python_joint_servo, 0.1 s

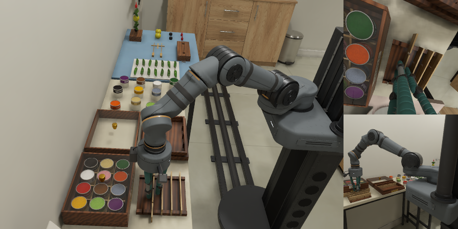R joints -40 11 55 75 -16 58 43, 579 322 25, 0 0 -100, -49 -87 0, 22. Torso joints 733. Base. Camera 568 940 802, -4 -80 -60, -100 -1 7
arm.servo_j([-0.704, 0.196, 0.963, 1.316, -0.274, 1.006, 0.750])
arm.gripper.move(0.022)
torso.move(0.733)
base.move(0.000, 0.000, 0.000)

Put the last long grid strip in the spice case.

arm.servo_j([-0.705, 0.198, 0.962, 1.321, -0.272, 0.999, 0.751])
